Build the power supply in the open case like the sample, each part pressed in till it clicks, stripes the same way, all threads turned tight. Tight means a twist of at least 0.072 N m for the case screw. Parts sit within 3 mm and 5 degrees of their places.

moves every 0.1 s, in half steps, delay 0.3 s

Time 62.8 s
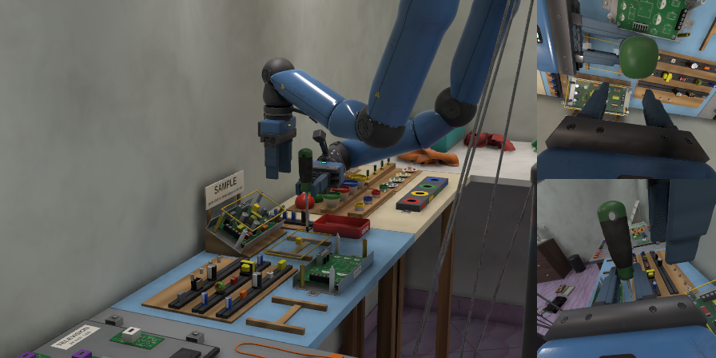C515 R518621694458511410409501542027e607577719 L504614701500600500457500410060e554574641

L536502484
L523502490
hold
L502500500
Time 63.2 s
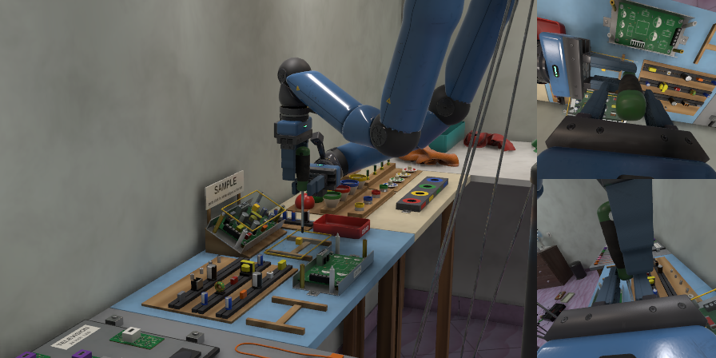C515 R516620692458506409409501542027e604576719 L514614696500600501458501409060e561577635

L500500500500500500460
L500500500500500500460
L500498500500500500460
hold
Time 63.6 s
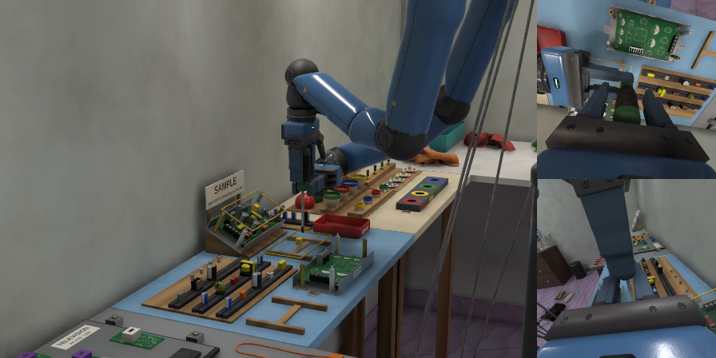C515 R516620692458506409409501542027e605576719 L517614695501600501458501409060e563578633

L500498500500500500460
L500500500500500500465
hold
hold
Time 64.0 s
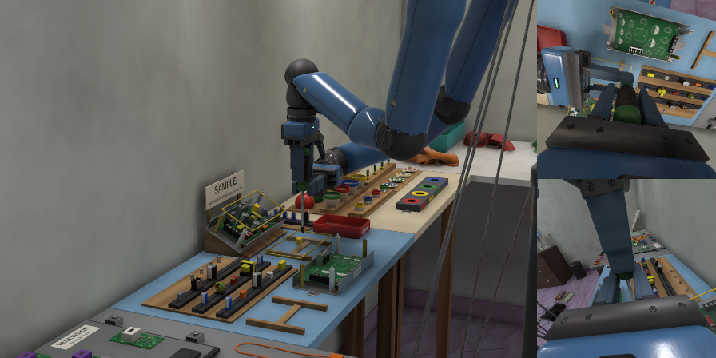C515 R516620692458506409409501542027e605576719 L517614695501600501458501409035e563578633

hold
hold
R500498500500500500519
hold
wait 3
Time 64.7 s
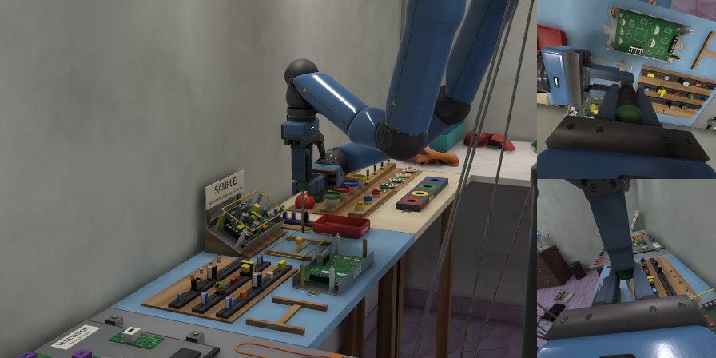C515 R516620692458506410410501543026e605576719 L517614695501600501459501409031e563578633

hold
R503500504
R506500509
R512500522
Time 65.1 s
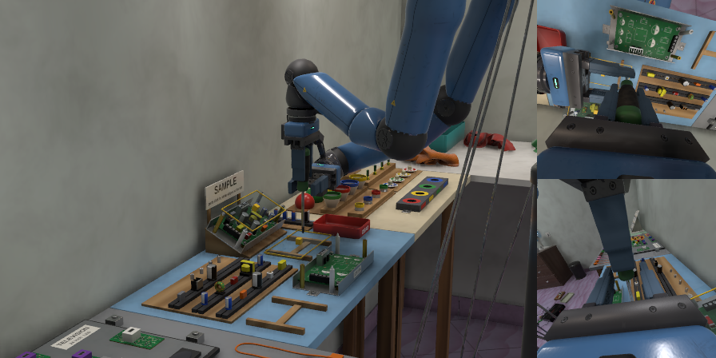C515 R516620693458506410409501542045e605576719 L517614695501600500458501409031e563578633

R519500537500498500500
R522500547
R523498549
R521500541
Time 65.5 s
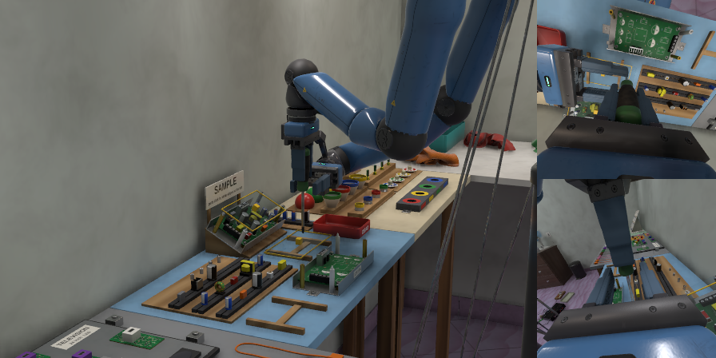C515 R518620696458506410409501542045e605576720 L517614695501600501458501409031e563578633

R515500526
R506500513
hold
hold
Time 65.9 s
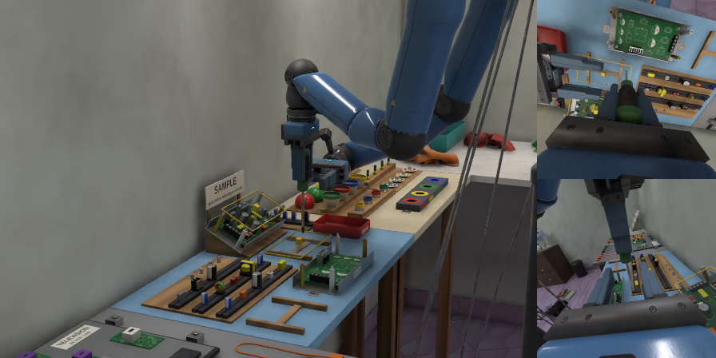C515 R523620706458506409409501542045e606576723 L517614695501600501458501409031e563578633

hold
R505500503502498502487 L506500489
R507502507507494503500 L512500474500498500500
R512504510513490506500 L520502450500494500500
R519506515519484507500 L528504428500490500500
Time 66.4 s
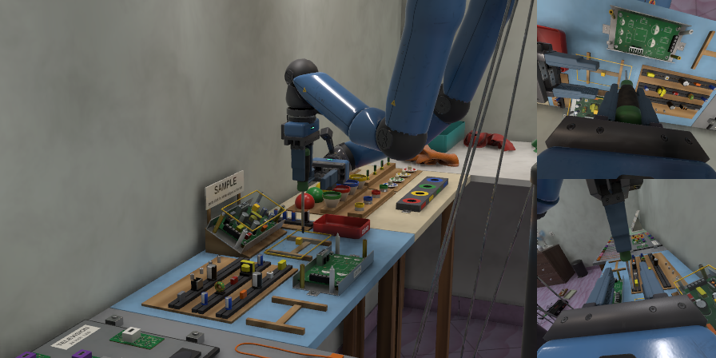C515 R523620707458506409409501542045e606575724 L517614695501600501458501409031e563578633

R522508521524482508500 L534506413500488500500
R522510523526480510500 L537506406498488500500
R524512522526478510500 L536506404498488500500
R524512522526478510500 L537506406500490500500
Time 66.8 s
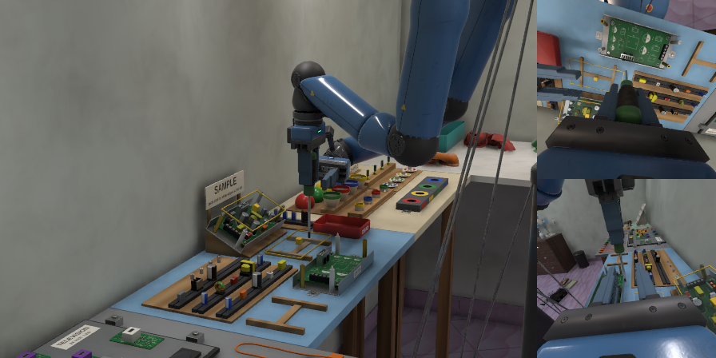C515 R526621710465513407406494534032e605575726 L521615684501600501462501407031e569580624

R523510525526478510500 L534508413500490500500
R523510526526480510500 L529510424498492500500
R523510526528480509500 L521512446498496500500
R523512525528478507500 L513512469
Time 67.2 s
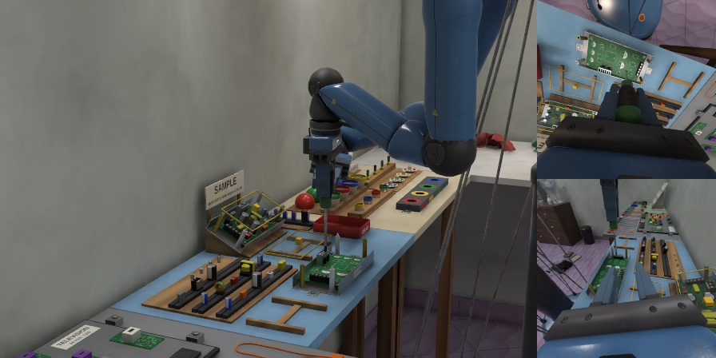C515 R531624715478530407403481516032e603574727 L529616663500600501470501404031e583580608

R521512525526478508500 L504508487
R521510527526478510500
R521510529526478510500
R523512526526478510500
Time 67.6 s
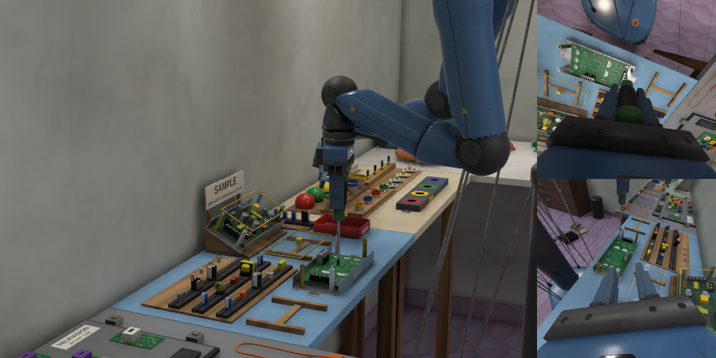C515 R536626721490548413404473496032e604574728 L534619651500600501474501403031e594577600

R523512526526480510500
R523510526526480510500
R521510529526478510500
R519510529526478510500
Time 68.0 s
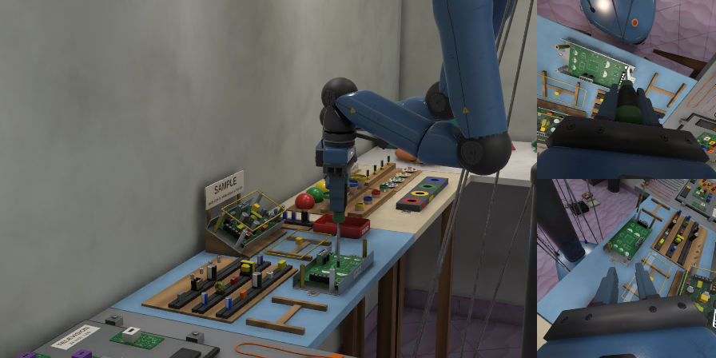C515 R541629727500564423409468474032e605575727 L534619651500600500474500403031e594577600

R519510529526480508500
R521510529526480508500
R519508529528478509500
R519508529528478509500
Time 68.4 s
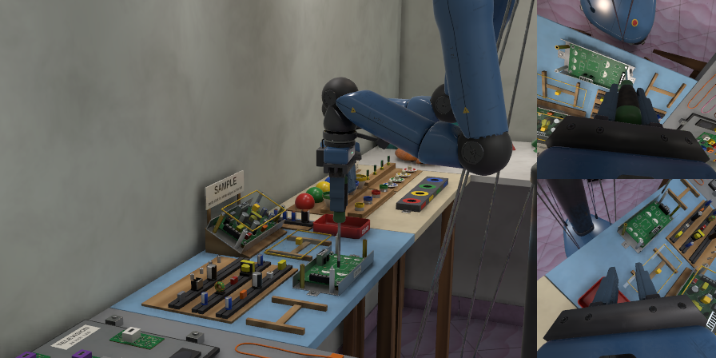C515 R545631733506578438417469453032e607576725 L534619650500600500474500403031e594577600

R519508529526480510500
R519508529526480510500
R518508531526478510500
R520508531526478510500
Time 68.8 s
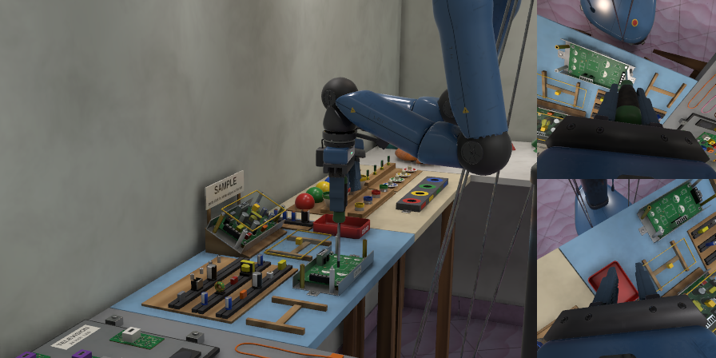C515 R550633740508590457428475435032e611577721 L534619650500600500474500403031e594577600

R519508529526480510500
R517506529526480510500 L502500500
R515506528526480508500
R514504524521484506500
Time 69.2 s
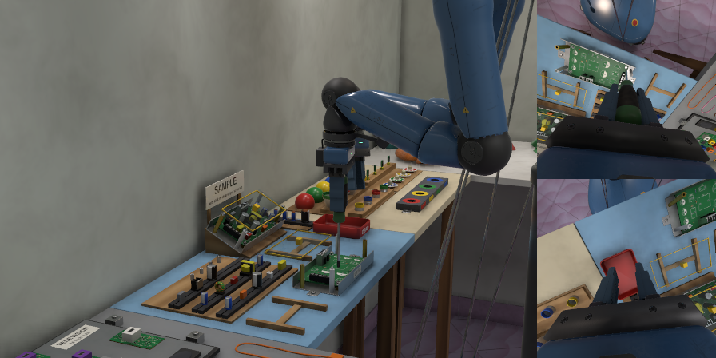C515 R554635747506597476442484420032e617579717 L534619650500600500474500403031e594577600

R509502519515488505500
R506502511511492504500
R503502506
hold
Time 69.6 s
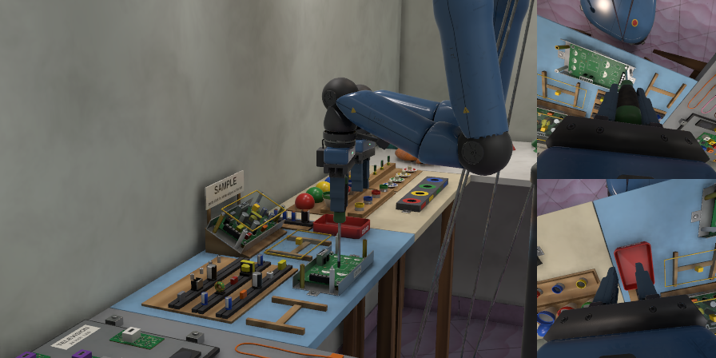C515 R557636753502600495455497411032e624580713 L534619650500600500474500403031e594577600

hold
hold
L500510500
L498524500
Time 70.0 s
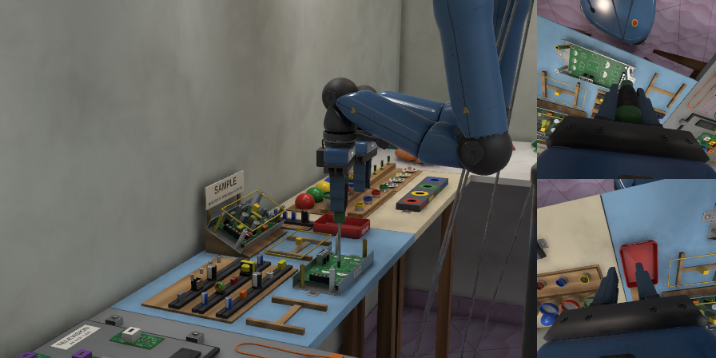C515 R558637755500600500458500409032e626580712 L534619650500600500474500403031e594577600

L498534500
L500536500
L500528500
L500516500
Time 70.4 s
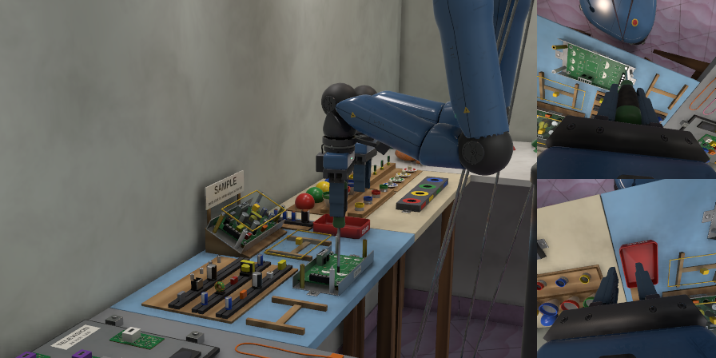C515 R558637755500600500458500409032e625580712 L534623651500600500474500403031e594577600

L500508500
hold
hold
hold
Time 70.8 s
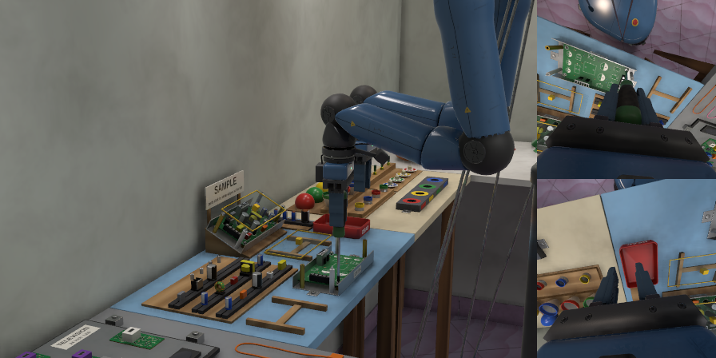C515 R558637755500600500458500409032e625580712 L534628651500600500474500403031e595577600

L498504500
L500500500
L498496498
L498494498
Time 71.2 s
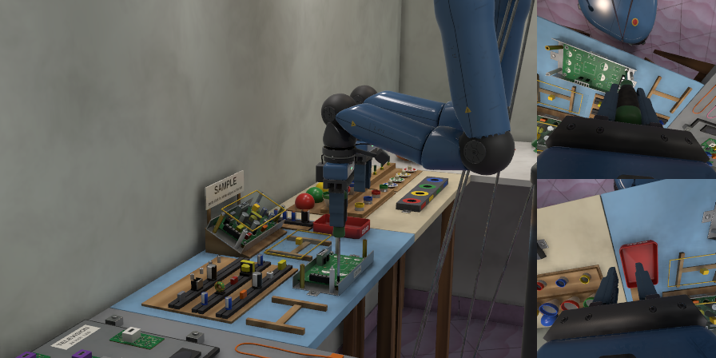C515 R558637755500600500458500409032e625580712 L534628651500600500474500403031e595577600

L498494498
hold
L500502500
L500506500
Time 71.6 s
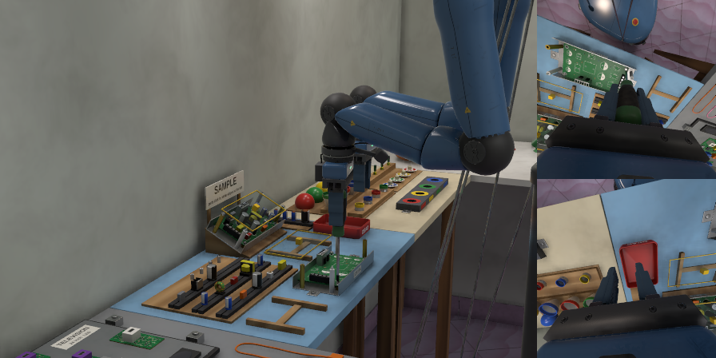C515 R558637755500600500458500409032e625580712 L534627650500600500474500403031e595577600

L500508500
L500512500
hold
hold
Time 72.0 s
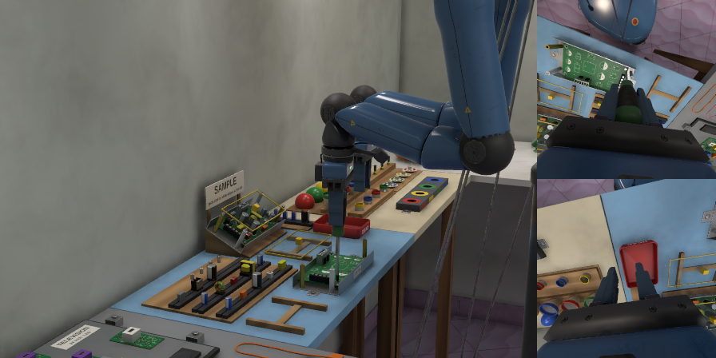C515 R558637755500600500458500409032e625580712 L534627650500600500474500403031e595577600

hold
L500508500
L500504500
L502500500
L502496500
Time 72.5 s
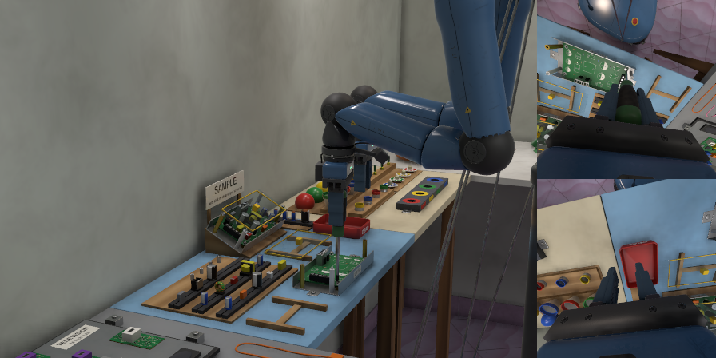C515 R558637755500600500458500409032e625580712 L534627650500600500474500403031e595577600

hold
hold
L500502500
L500508500
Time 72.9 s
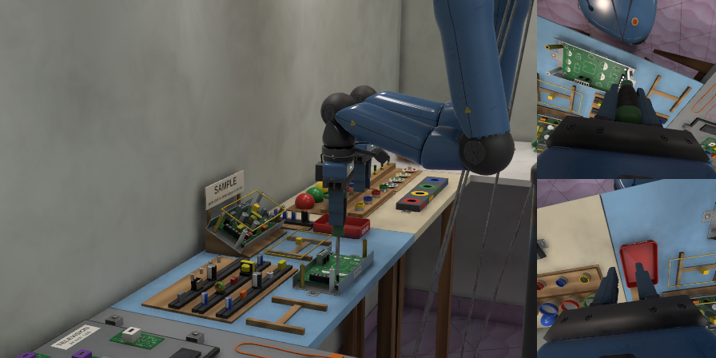C515 R558637755500600500458500409032e625580712 L534627650500600500474500403031e595577600

L500510500
L498508500
hold
hold
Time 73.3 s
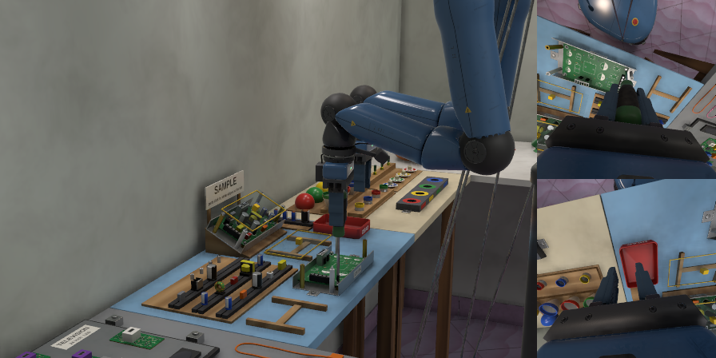C515 R558637755500600500458500409032e625580712 L534627650501600500474501403031e595577600

hold
L500504498
L500500498
L500496498
L499492496
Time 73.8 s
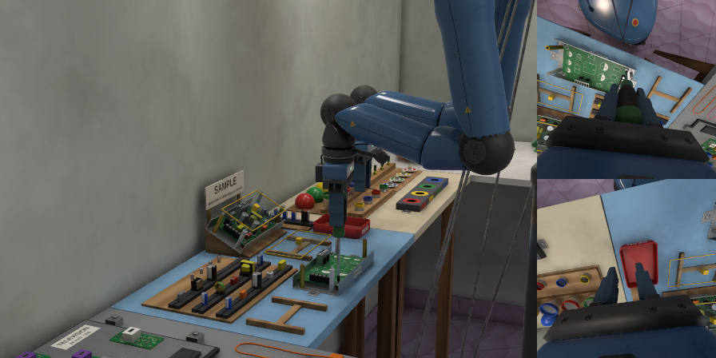C515 R558637755500600500458500409032e625580712 L534628651501600500474501403031e595577600

L502494498
hold
L500504500
L500508500
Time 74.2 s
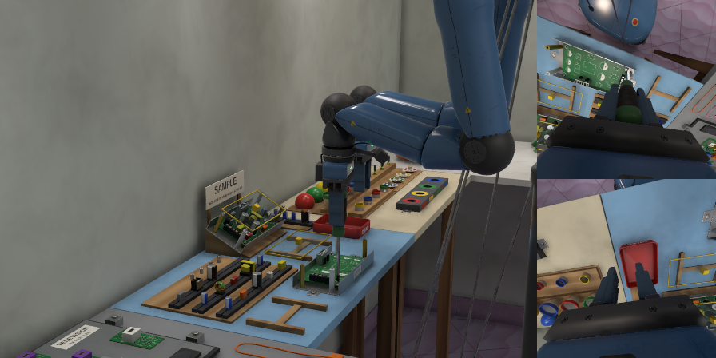C515 R558637755500600500458500409032e625580712 L534627650500600500474500403031e595577600

L500508500
L500512500
hold
hold
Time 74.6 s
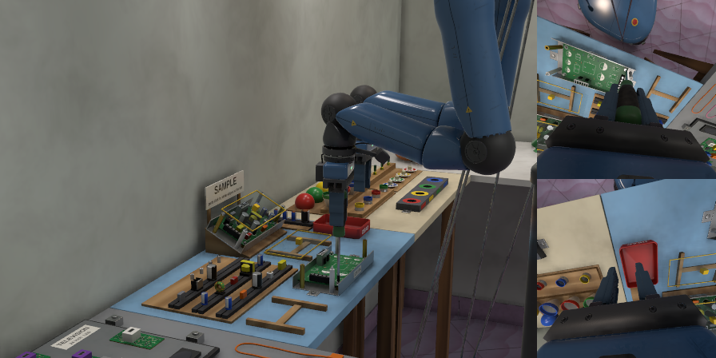C515 R558637755500600500458500409032e625580712 L534627650500600500474500403031e595577600

L500506500
L500500500
L498498502
L497496505
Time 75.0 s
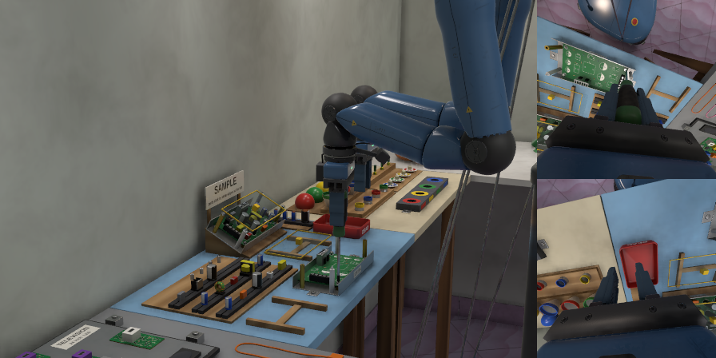C515 R558637755500600500458500409032e625580712 L534627650500600500474500403031e595577600

hold
L500498502
L500504500
L500508500
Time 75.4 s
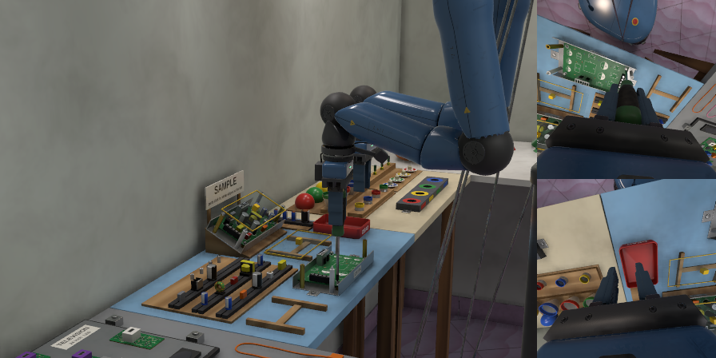C515 R558637755500600500458500409032e625580712 L533627651500600500474500403031e595577600

L500508500
L500510500
hold
hold
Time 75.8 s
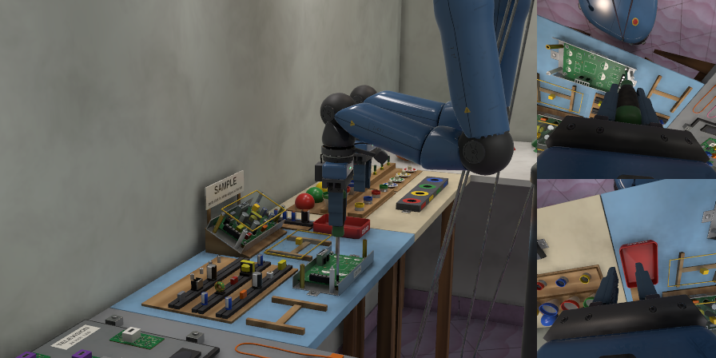C515 R558637755500600500458500409032e625580712 L534627651500600500474500403031e595577600

L498504500
L500498498
L502496498
L506496497
L506496497
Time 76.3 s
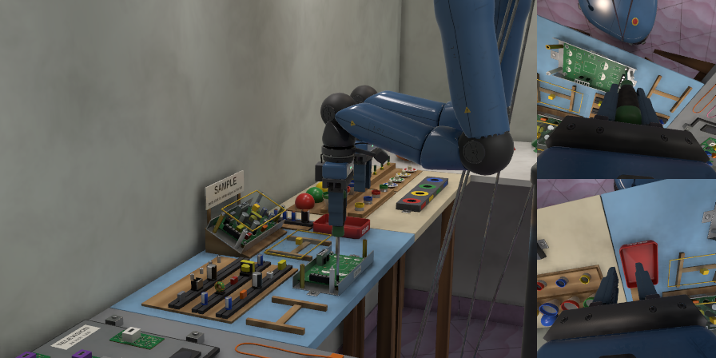C515 R558637755500600500458500409032e625580712 L534627651500600500474500403031e594577600

hold
L500502500
L500508500
L500510500
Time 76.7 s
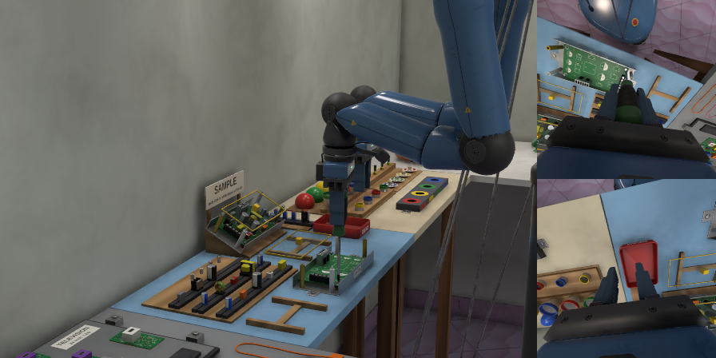C515 R558637755500600500458500409032e625580712 L534627650500600500474500403031e595577599

L500508500
hold
hold
hold
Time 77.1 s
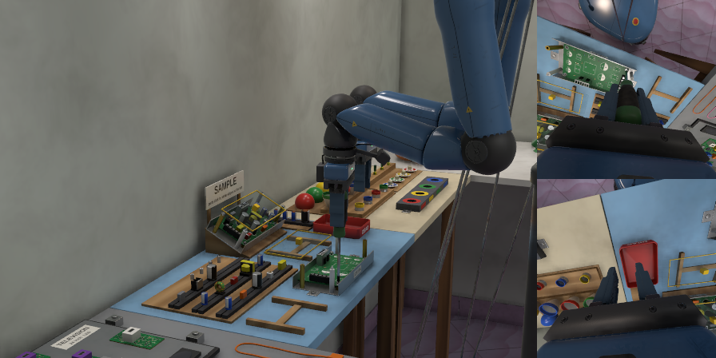C515 R558637755500600500458500409032e625580712 L534628650500600501474501403031e596577599

L500504498
L502500498
L502496498
L502492498
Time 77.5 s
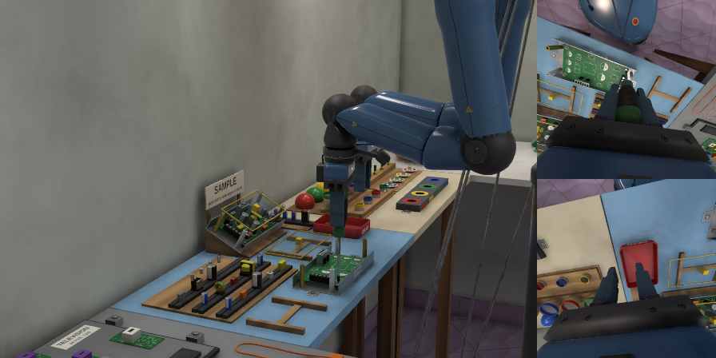C515 R558637755500600500458500409032e625580712 L534628650500600501474501403031e595577599

hold
hold
L500504500
L500508500
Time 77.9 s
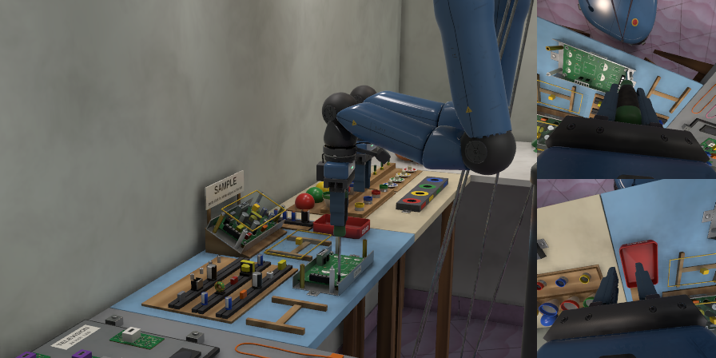C515 R558637755500600500458500409032e625580712 L534627650500600500474500403031e596577599

L500508500
L500510500
L500512500
hold
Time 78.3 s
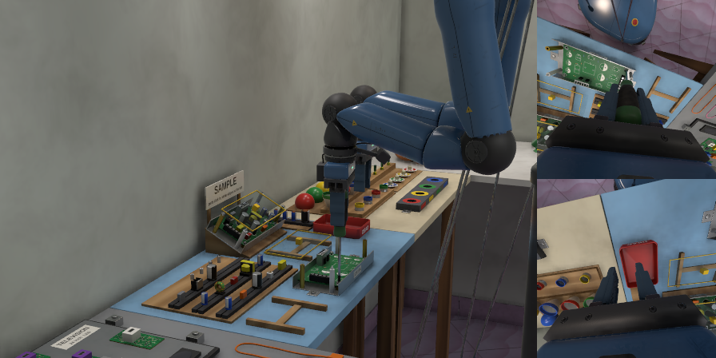C515 R558637755500600500458500409032e625580712 L534627650500600500474500403031e595577599

hold
L500506500
L500502500
L500498502
L501496504
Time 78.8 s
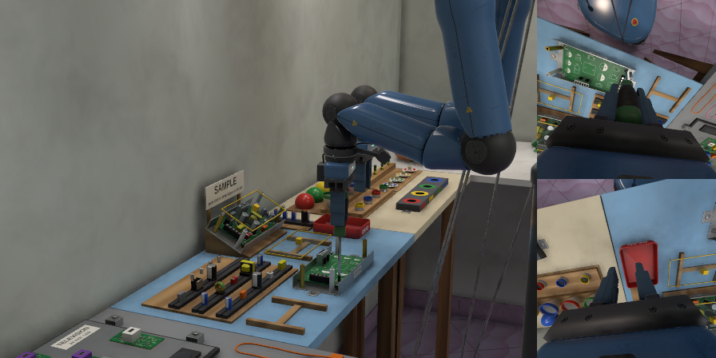C515 R558637755500600500458500409032e625580712 L534627650500600500474500403031e595577599

hold
hold
L500502500
L500508500
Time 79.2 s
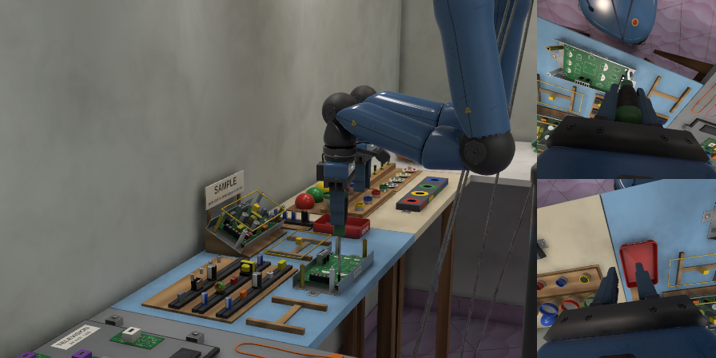C515 R558637755500600500458500409032e625580712 L534627651500600500474500403031e595577599

L500508500
L502508500
hold
hold
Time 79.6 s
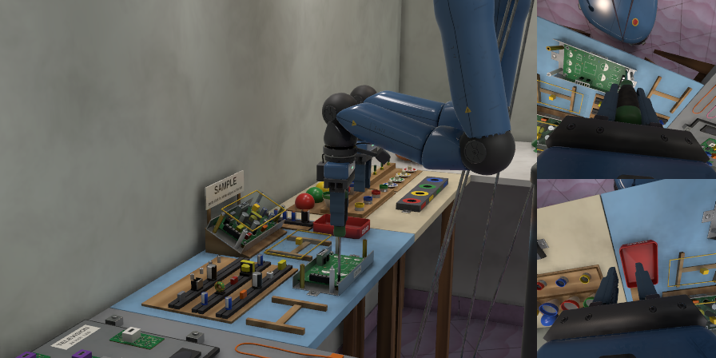C515 R558637755500600500458500409032e625580712 L534627651500600500474500403031e595577599

L500504500
L500500500
L502496500
L502492500
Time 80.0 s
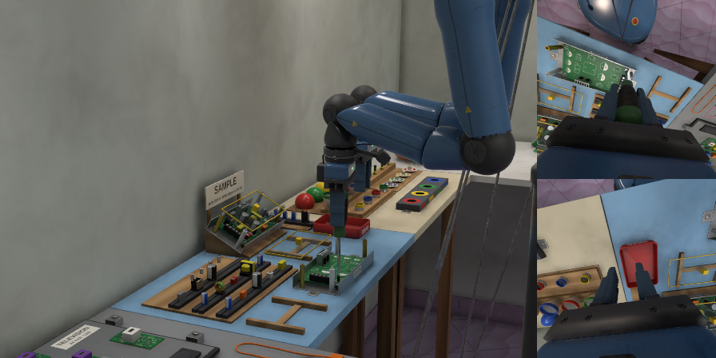C515 R558637755500600500458500409032e625580712 L534628651499600500474500403031e595577599

hold
hold
L500502500
L500508500
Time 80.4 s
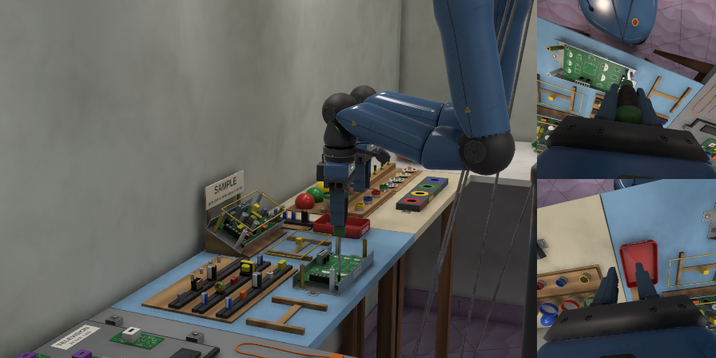C515 R558637755500600500458500409032e625580712 L534627651500600500474500403031e595577599

L500508500
L502508500
hold
hold
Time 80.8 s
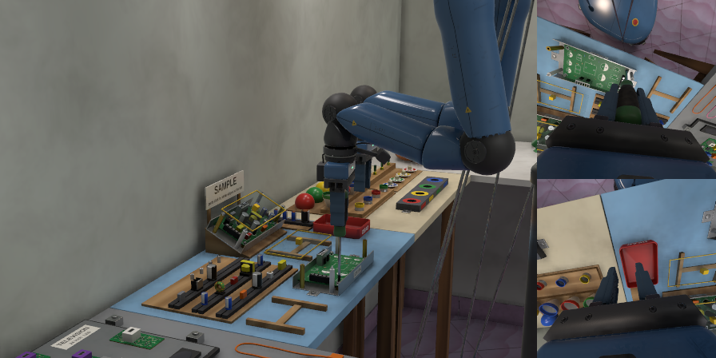C515 R558637755500600500458500409032e625580712 L534627651500600500474500403031e595577599

L500504500
L498502500500506498500
L498500502500542498500
L500500502500580500500
